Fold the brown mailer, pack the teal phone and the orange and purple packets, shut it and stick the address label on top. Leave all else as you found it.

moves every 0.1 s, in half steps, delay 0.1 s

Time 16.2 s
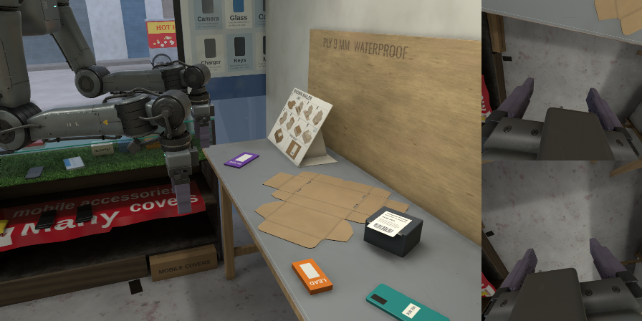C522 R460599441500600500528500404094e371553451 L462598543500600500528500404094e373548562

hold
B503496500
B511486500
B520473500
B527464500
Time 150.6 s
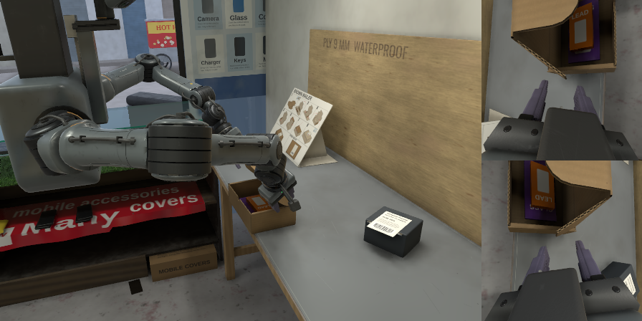C522 R525627490519579558577451542049e473548390 L498627568552579467415550485048e402547628

R488436520463518537500 L506478518504466548500
R484434528457520539500e525420625 L506478518504462550500e568452444
R474440548457518536500e519426653 L503480520504462550500e570458437
R469452570458516528500 L503480520503464549500e568468434
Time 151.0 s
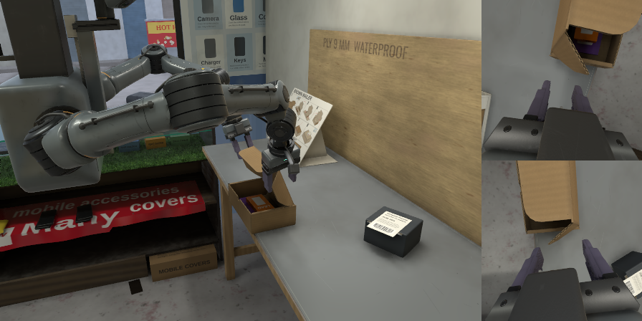C522 R522613495500594533591486540070e478533408 L499622573527594479409518462040e413537620

R464476587464510516500 L503482513503470539500
R462494597471506505500 L502488509504480528500
R462504597474504503500 L498496504501490514500
R466504593477502500500 L500500500501496504500
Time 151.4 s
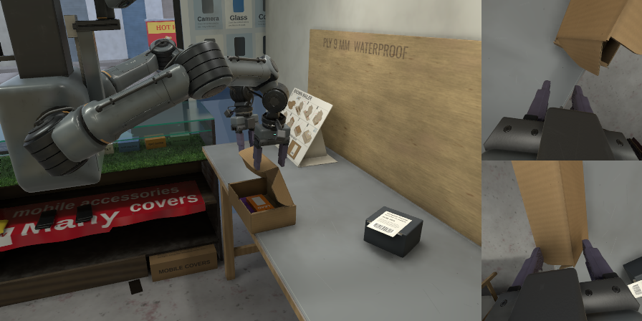C522 R515608514492599509594505534070e478525443 L500619576506598484416496445040e425532607

R474504574482500499500
R483502546489500499500e466500583 L500500500
R493502521494500499500e480496539
R499500506
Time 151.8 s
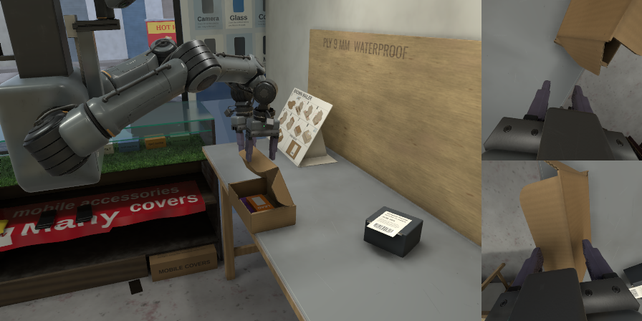C522 R510609528491600497594509532070e471526469 L500619576506599484417496444040e426532606

hold
hold
R500480500 L488506492502502499508
R503462495503500500500e489472493 L472514481506504495500
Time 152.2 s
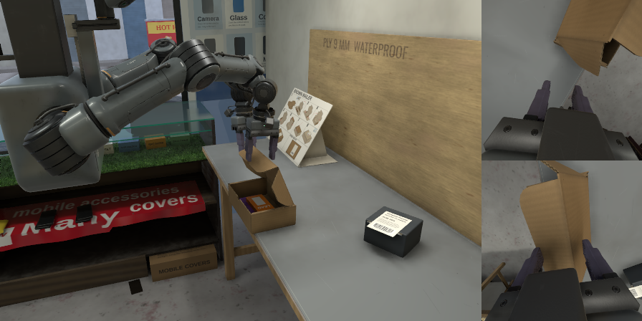C522 R510609528491600497594509532070e470526471 L500619575506599484417496444040e426532606

R518460468510498500500e505462448 L451526467511508491500
R536470436518498501478e527468399 L434534455515510490500
R547482417525496503500 L428538447517512489500
R553494412528496503500 L427538446516512488500
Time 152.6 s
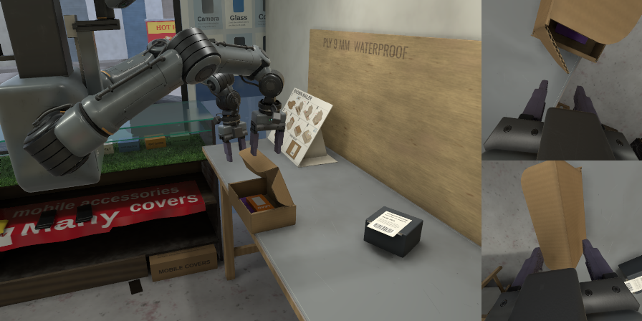C522 R515601519491599506594506534070e472520460 L488625568511599493414506450048e422533611

R553500412528496503500 L429540446516512488500
R551502413527496502500 L436542441517512489500e527500473
R555512418532494498500 L453546430515510490500
R557528430533492494500 L472548420511510491500
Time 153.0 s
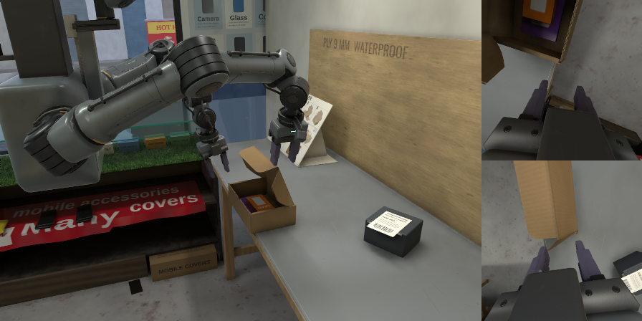C522 R527601500489596527592500538048e477522432 L473634555521598504411521460048e423533609

R550556463533490484500 L496546414508510494500
R538578500531490478500e509562434 L515544412506508495500e567524411
R527568515522492480500 L525544412503506495500e560528409
R516544513514496486500 L529544414503506495500e552534411
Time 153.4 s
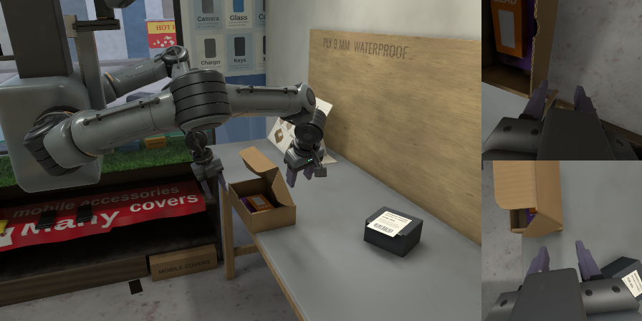C522 R537614494497587548588479543048e480534413 L473645536526596508410527467048e438538593

R507520509508498491500 L536540423502506496500e541534417
L537534437502504496500
L538520470
L536508500500502500500
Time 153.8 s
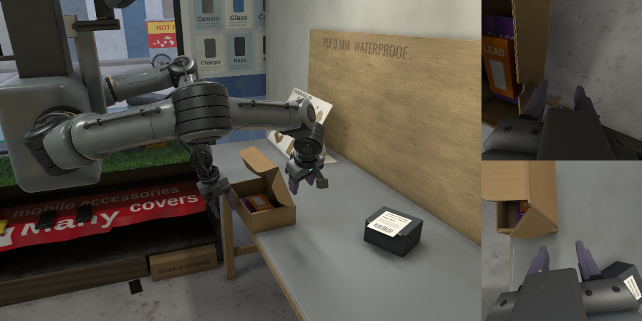C522 R538618495501585553586472543048e480538410 L481653520529595509409531471048e447545575

R500500503 L534500514
L533500512
L530500509
L523498510
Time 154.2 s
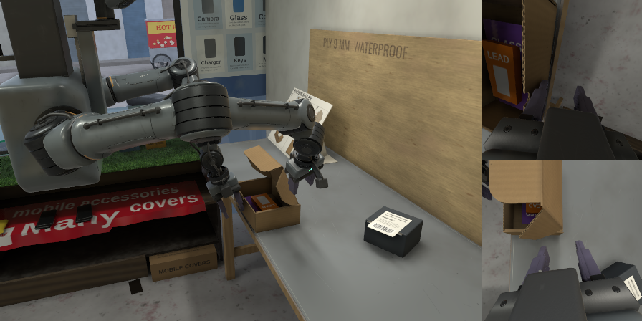C522 R538618496501585553586472543048e480538410 L488653522529595509409530471047e447547574

L501490517
L478480527
L459468545499500498500e475466553
L450460565496502498500e458458582
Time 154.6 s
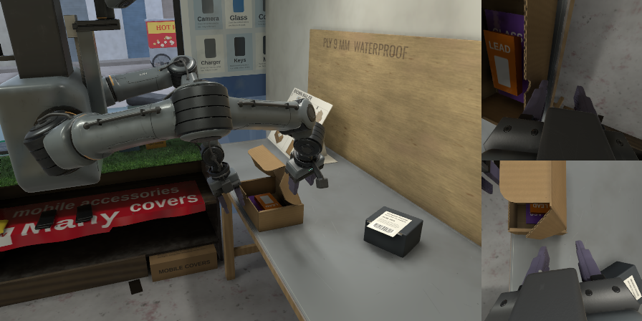C522 R538618496501585553586472543048e480538410 L487650527529595509409530471048e446545578

L462456581489504499500e437466611
L480456587482504499500e417478627
L491458591479506499500e402486624
L494458592478508497500
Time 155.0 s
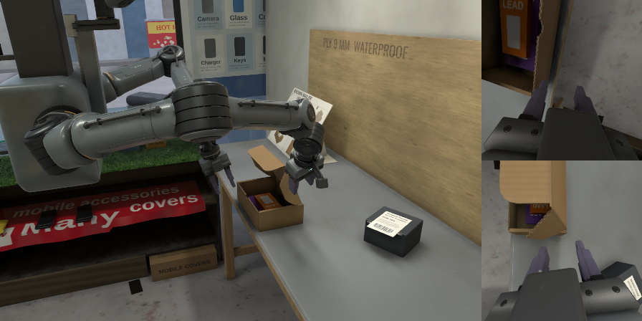C522 R538618496501585553586472543048e480538410 L480640545531595498409529471048e433538600

L496456592476508496500
L505456590478508497500
L531456578478510497500
L560454560479514496500e462506523
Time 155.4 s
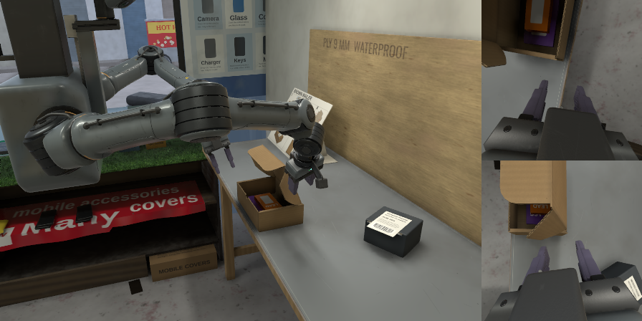C522 R538618496501585553586472543048e480538410 L480631565532593480408526472048e408539623

L584460535483516495500e509498495
L596466516486516496500e541492475
L601470505488516494500
L597470503489514496500
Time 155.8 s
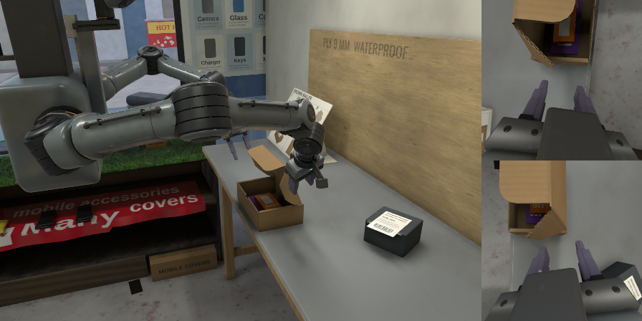C522 R538618496501585553586472543048e480538410 L499622572531588464405526480048e408539623

L574478500492510496500
L550486499495506497500
L523494500
hold
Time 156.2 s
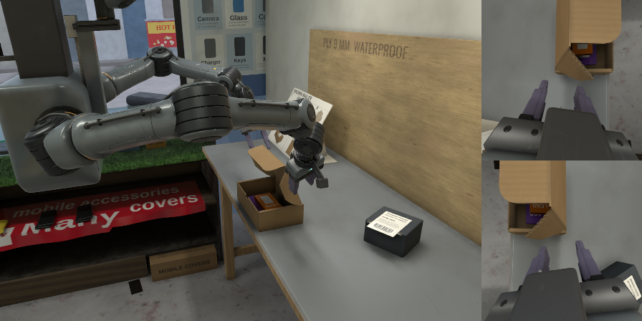C522 R538618496501585553586472543048e480538410 L514618572531585457405527485048e418540616

hold
R491502515 L502502483502502499500
R484502528 L505502468
R484502531 L504502466
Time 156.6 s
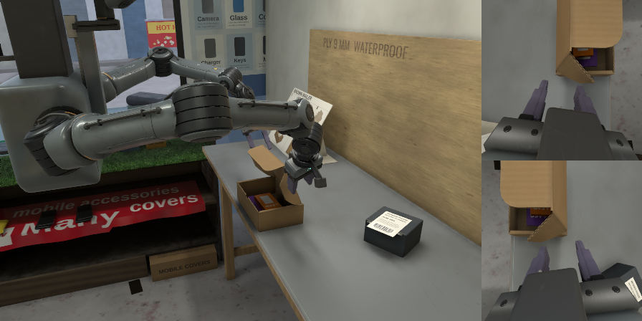C522 R537618498501585553586473543048e480538411 L514618569531585457405528487048e419540615

R485502527 L503502472
R486504521 L503504475
R486504518 L501504476
R488502517 L498502478e503498498
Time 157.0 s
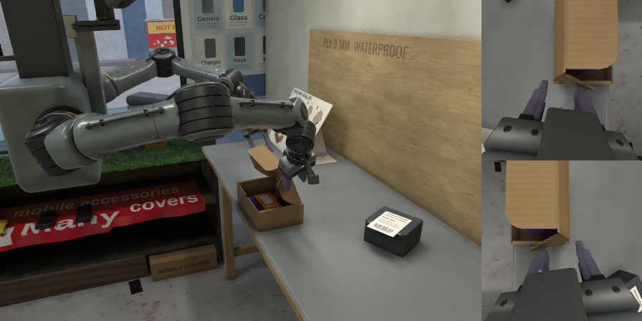C522 R534619503501585552586473543048e481539413 L515619563531585458405528487048e422540613

R488500517 L498500481e502492496
R490500516 L500500484
R493500513 L502500486
R489498506 L494500487
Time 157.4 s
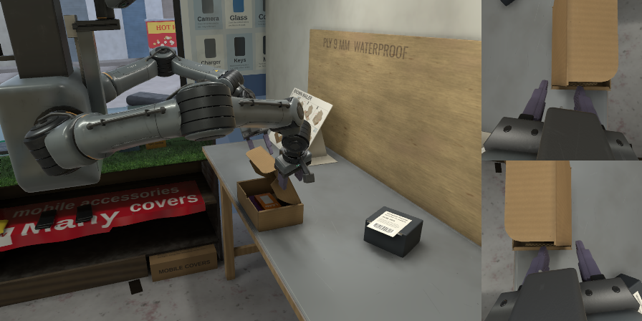C522 R531619506501585552586473543048e481539414 L515619560531585458405528487048e423539612

R482500499 L486500488
R485500497 L488500494
L495498497499500498500
L500498500
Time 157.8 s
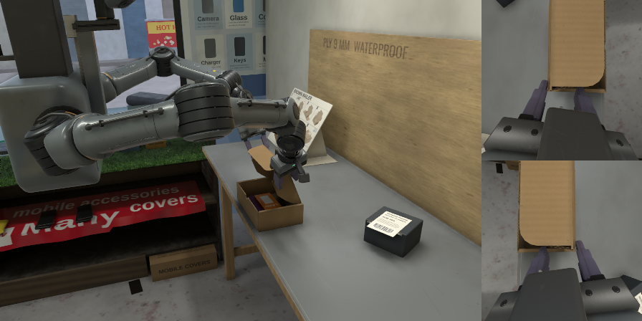C522 R528619506501585552586473543048e481539413 L512619558531585458405528486048e422539613

hold
hold
R494504499502502499500 L496504498502500499500
R489510499503502495500 L490510497502500496500
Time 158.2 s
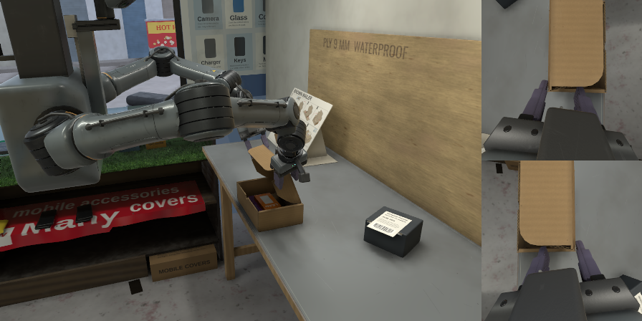C522 R529619506501585553586472543048e481539412 L512619558531585458405528486048e422539613

R483516495504500489500 L482518494503500490500
R478522495506500485500 L477524493503500485500
R477526493506500482500 L477526493505500481500
R478528495506500482500 L478528492506500482500
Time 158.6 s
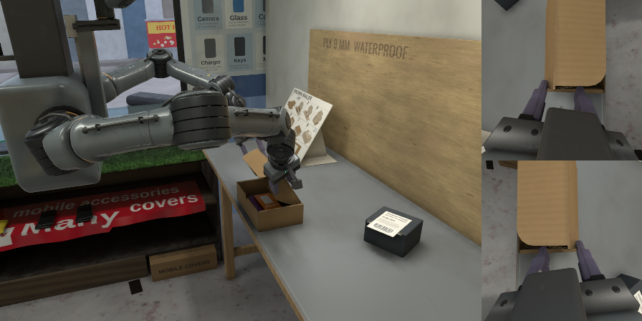C522 R525623505509583556583463541048e480541407 L509623557539583460408537487048e418541617

R481528495506500482500 L481528492506500482500
R483524495505500483500e494514479 L485526494505500483500
R490516497503500490500e496504488 L489518496503500490500
hold
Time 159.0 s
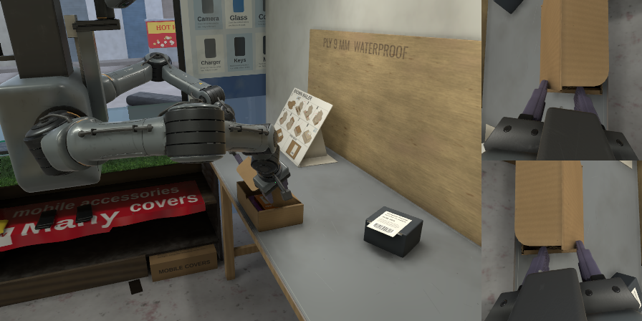C522 R521628504519579558578451540048e478545400 L505628556550579463414549489048e413545621

hold
hold
hold
R501498492
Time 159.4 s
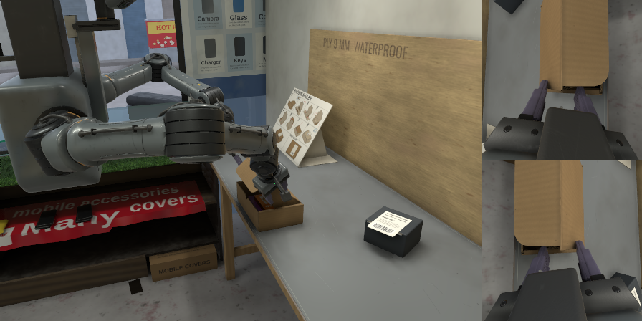C522 R521629504520579559577451540048e478545400 L505628556550578463414550489048e413546622

R506496482
R510496471
R514494463501500502500
R520484451499500506500
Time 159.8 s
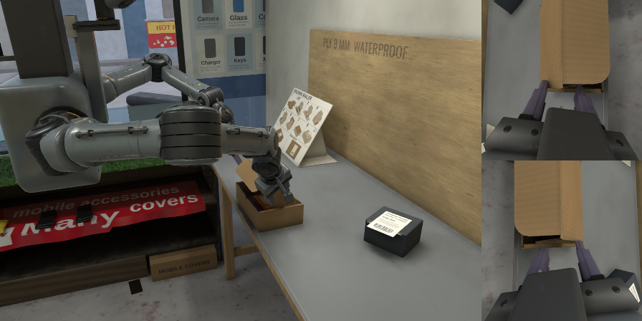C522 R523628499519579559578451540048e476545397 L505628556550579463414550489048e413546622

R520474448495500509522
R506466472484506518500e500460516
R486460501472514530500e516442562
R475456520463518534500
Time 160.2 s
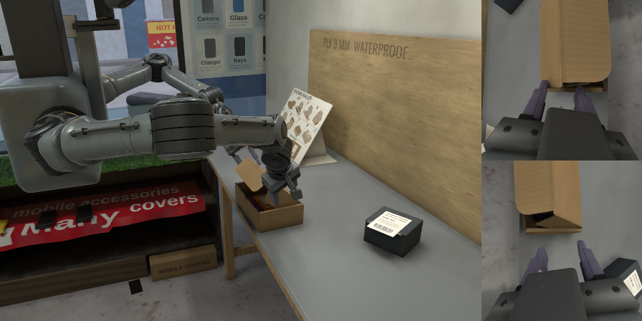C522 R525621492512585552583463541061e474541395 L505628555550579463414550489048e413546622

R471456528459520535500
R467464549458518531500
R462476571462514523500
R463490588467510510500
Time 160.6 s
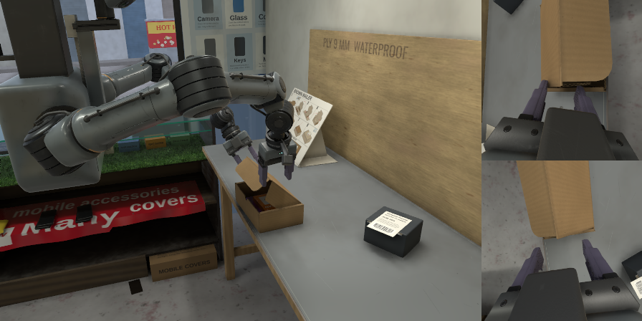C522 R519613500496597525594496534070e479529418 L505628555550579463414550489048e413546622

R466502593474504503500e490484646
R466506593476502499500
R470506588479502496500
R477506567486502498500
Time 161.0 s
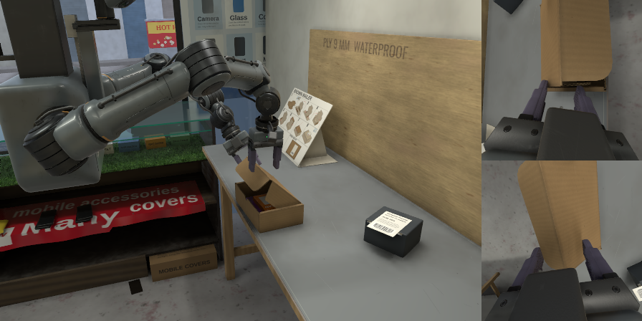C522 R511613520494600505595504531070e477525450 L505628556550579463414550489048e413546622

R485504542490500500500
R493502521494500499500
hold
hold
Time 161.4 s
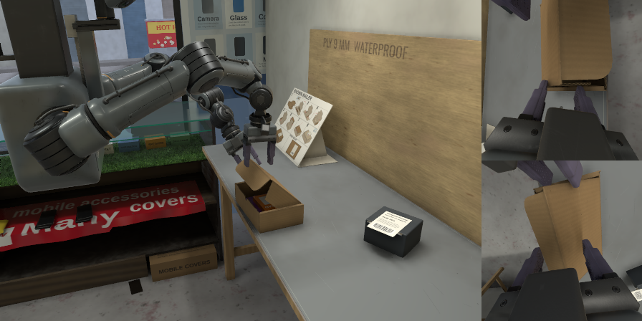C522 R508613529495600499595506530070e473527467 L505628556550579463414550489048e413546622

hold
hold
hold
R499512496500498500500
R497524492498496501500
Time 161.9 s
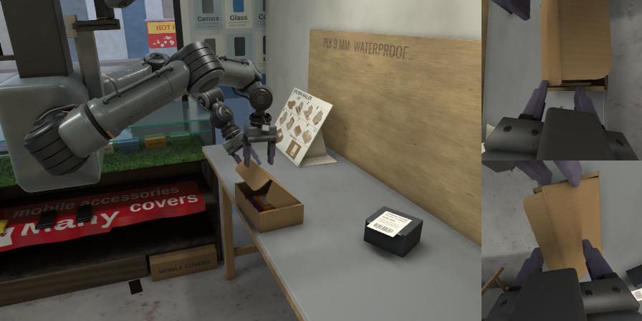C522 R509614529495600499595505530070e473527467 L505628556550579463414550489048e413546622

R494530489497496502500
R495528491498496501500
R498528494
R500528497502498496500 L500502500
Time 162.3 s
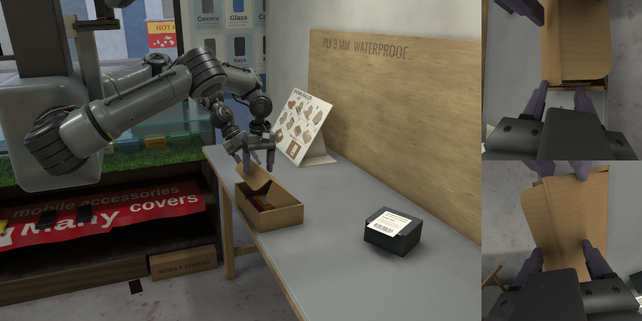C522 R508620527494600498594507533070e474530466 L505628556550579463414550489048e413546622

R500528500504498489500 L496502508
R500526500506500482500 L495500517
R502530499508500478500 L491496527
R503532500508500478500e509500475 L487492536500498503492e476490511
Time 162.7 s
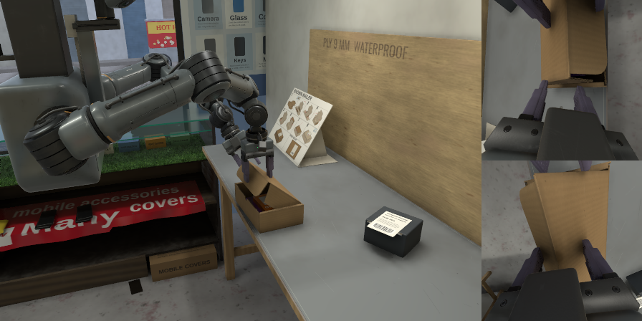C522 R508626527504600501594496533070e477531462 L504629558550579463414550489048e412546623

R501530502506500482500 L489486537502484519500
R501526502504500486500 L490482533503470536500
R500524500 L496476531505462545500
R499522498 L495476532506460549500
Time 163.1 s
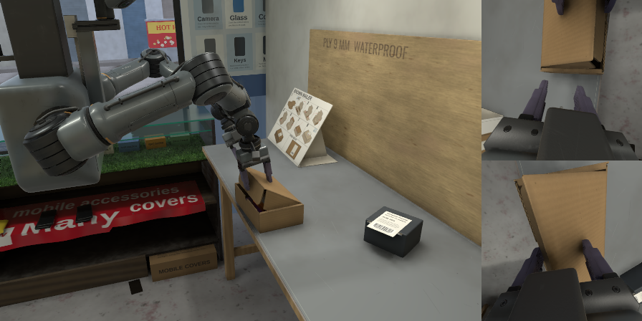C522 R508631527517598506593482533071e478532458 L501625566540587471409534476044e411541622

R496518498 L493478533504460550500
R496514498 L492480532504462548500
L493482523505468539500
L495486517504478528500e535480457
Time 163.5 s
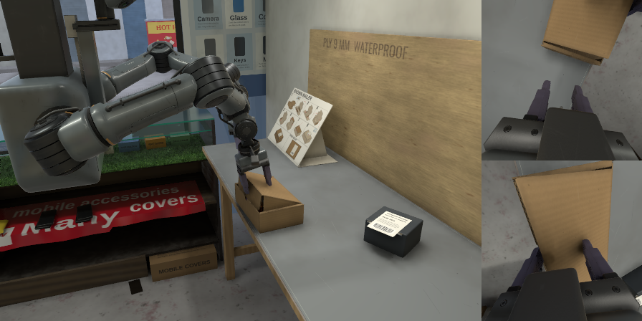C522 R508634527517598506593482533071e479534457 L500620573514597482413503451040e421535612

L497494510501488514500
hold
hold
hold
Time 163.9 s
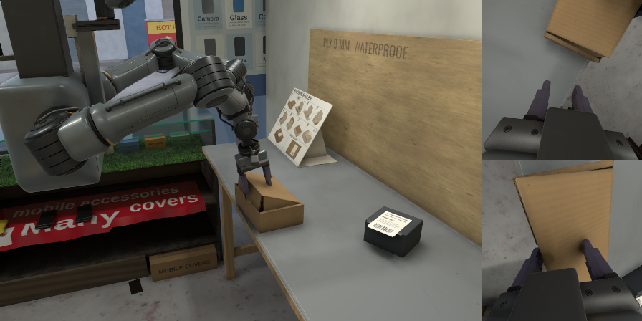C522 R508634527517598506593482533071e479534458 L500619575506598483417496444040e425532607

R498508497
R496510495500498500507
R491512495
R487514493500498503515
R481516492
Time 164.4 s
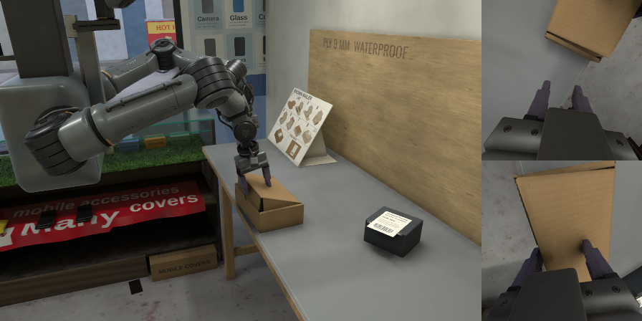C522 R507635526518598507592481534071e479534457 L500619575506598484417496444040e425532607

R481516492
R489516496
R493520498
R496522498
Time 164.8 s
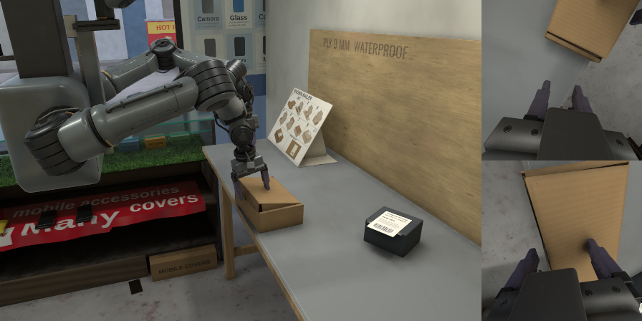C522 R504638525517598507592482534086e480535456 L500619575506598484417496444040e425532607

R496522498
R497520500498500501500
R499518498
hold
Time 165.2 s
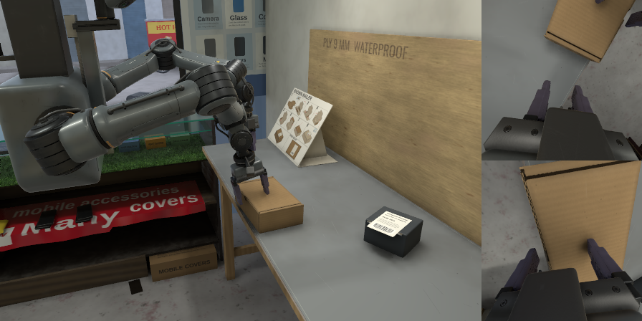C522 R504642525517598506592482534086e480538456 L500619575506598484417496444040e425532607

R499506498
R497490500
R500468497
R513434487502498499500e493456478
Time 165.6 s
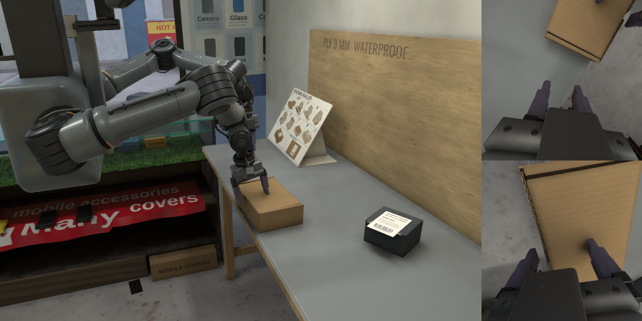C522 R504642525517598506592482534086e480538456 L500619575506598484417496444040e425532607

R530418474505496493460e493444452
R557442450510492484460e500460423
R578478428513490477460e507484403
R589496419516488475500e512512386
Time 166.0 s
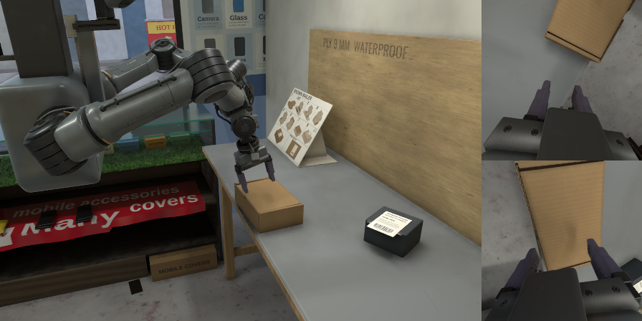C522 R511628519523597511590474536086e479528446 L500619575506598484417496444040e425532607

R590500421517488474500e510532377
R589502419517488474460e502542374
R589502419516486472471e493550375
R589502419516486472500
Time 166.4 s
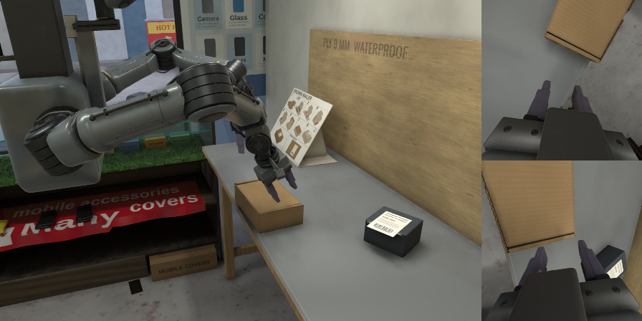C522 R530627501540588525579453540049e481534420 L500619575506598484417496444040e425532607

R590500421519488472500e476562389
R590500421519488472500
R589502419516488472500
R589500422518486471500e473556437
